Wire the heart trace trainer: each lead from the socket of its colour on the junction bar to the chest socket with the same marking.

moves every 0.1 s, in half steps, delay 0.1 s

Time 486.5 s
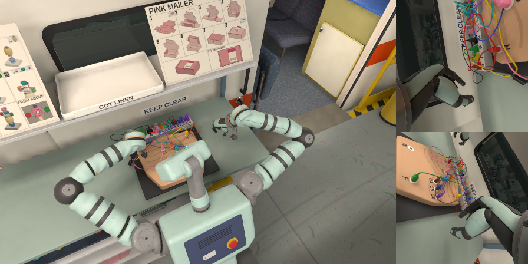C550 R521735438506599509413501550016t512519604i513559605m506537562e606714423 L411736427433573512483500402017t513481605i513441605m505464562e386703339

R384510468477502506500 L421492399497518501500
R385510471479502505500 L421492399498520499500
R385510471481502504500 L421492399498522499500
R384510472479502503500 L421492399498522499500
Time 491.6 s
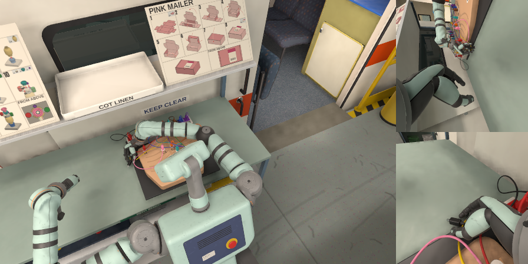C550 R416772429497578438417532545016t512519604i513559605m506537562e511736437 L372732377448573544435500424017t513481605i513441605m505464562e390737281

Rt500501500i500499500
Rt500504500i500496500
hold
Rt500504500i500496500
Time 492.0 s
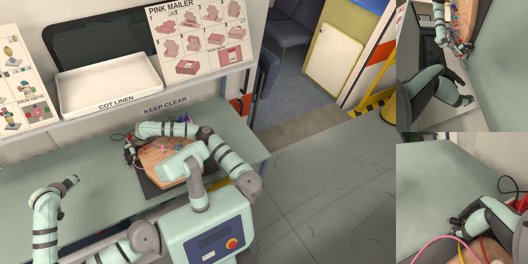C550 R416772429497578438417533545012t513522604i513557605m506537562e511736437 L371732377448573544435500424017t513481605i513441605m505464562e390737281

Rt500504500i500496500
Ri500496500
Rt500504500i500496500
Rt500504500i501496500
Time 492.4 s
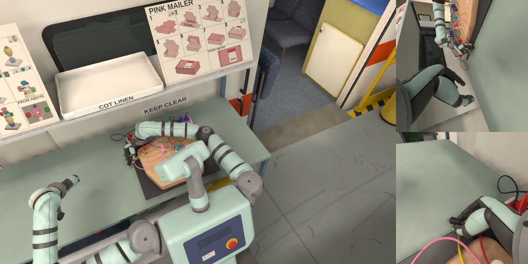C550 R416772429497578438417533545008t513524604i513553605m506537562e511736437 L371732377448573544435500424017t513481605i513441605m505464562e390737281

Rt500505500i501496500
R501498498t500505500i501496500
Rt499506500i500496500
Rt500505499i500497499
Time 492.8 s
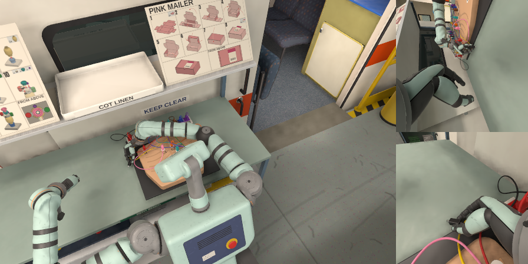C550 R416772429497578438417532545005t513526605i514549606m506537562e511736437 L371732377448573544435500424017t513481605i513441605m505464562e390737281

Rt501515495i502488495m500500499
Rt502524491i504479491m500500497
Rt502525490i504478490
Rm500500497
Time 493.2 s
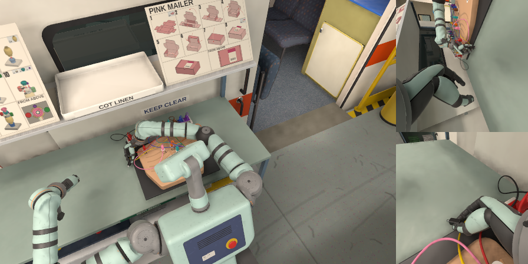C550 R416772429497578438417532545002t513528605i513548605m506537560e511736437 L371732377448573544435500424017t513481605i513441605m505464562e390737281

Rt502525489i504477489m500500497
hold
Ri504477489m500500497
hold
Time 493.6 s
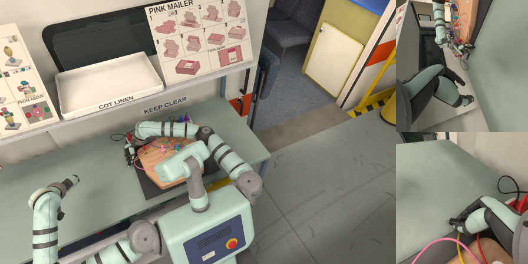C550 R416772429497578438417532545001t513529605i514548606m506537557e511736437 L371732377448573544435500424017t513481605i513441605m505464562e390737281

hold
R504472498501500503500t503524490m500500498
R505442496498498506500
R509410487497494512500t503518494i503482493m500500498
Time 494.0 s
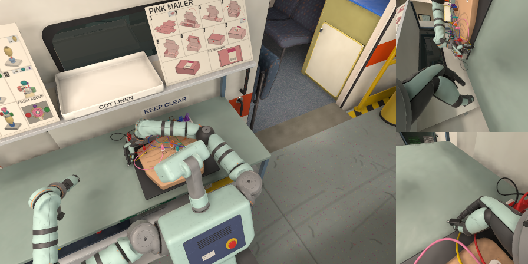C550 R416768429496578438416531545001t512529604i514549606m506537555e511735437 L371732377448573544435500424017t513481605i513441605m505464562e390737281

R516390477494488520500t502512497i502488496m500501498
R530390462494480530500t502513496i502487495e538478518
R544406453496472538500t502516495i503484494e553496529
R559432445501466542500t503518493i503482492
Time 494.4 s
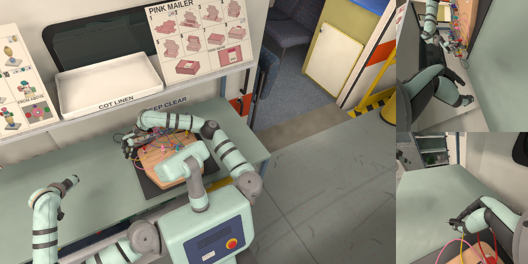C550 R421744421489574434406513531002t512529605i514549606m506538553e521728441 L371732376448573544435500424017t513481605i513441605m505464562e390736281

R570458443508464542500t503520492i503480491
R575476447518466538500t503522491i503478490
R574484451524466536500t503524489i503476488
R571488456529466532500
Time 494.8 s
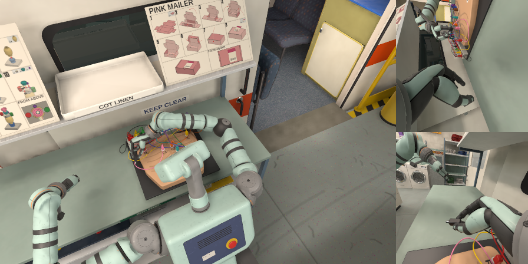C550 R434738411483577439401486509001t512529605i515548606m506538552e532733447 L371732377448573544435500424017t513481605i513441605m505464562e390736281

R566490460533468530500t504524490
R560492465538470526500t505524490
R556494470541470525500
R551498474542470524500
